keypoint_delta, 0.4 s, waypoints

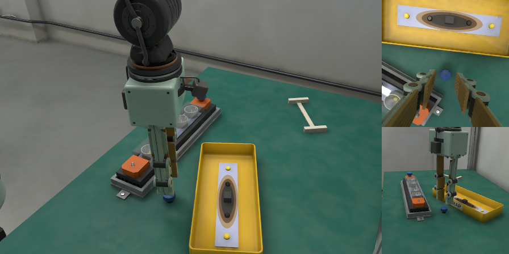R -71 504 548, 0 100 0, -12 0 -99, 42. Camera 578, -2 57 82, 100 4 0

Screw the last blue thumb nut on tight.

R500536500
